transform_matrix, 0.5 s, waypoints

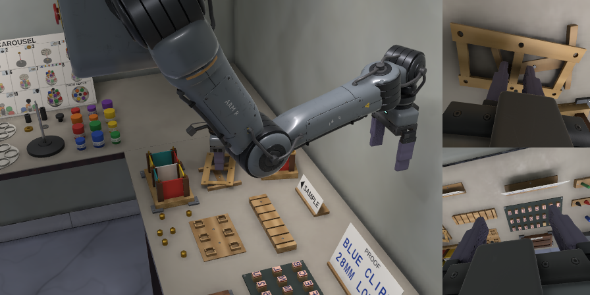R 546 -97 368, 0 0 -100, 0 -100 0, 94. L 312 459 32, 0 0 -100, -37 -93 0, 26. Base. Camera -82 -958 1035, 23 81 -54, 96 -29 -3
right matrix: 1.000 0.000 0.000 0.546 0.000 -1.000 0.000 -0.097 0.000 0.000 -1.000 0.368; gripper: 0.094
left matrix: 0.928 -0.371 -0.003 0.312 -0.371 -0.928 -0.002 0.459 -0.002 0.003 -1.000 0.032; gripper: 0.026
base: 0.000 0.000 0.000

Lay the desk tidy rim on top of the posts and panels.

left matrix: 0.929 -0.370 -0.003 0.311 -0.370 -0.929 0.000 0.460 -0.003 0.001 -1.000 0.021
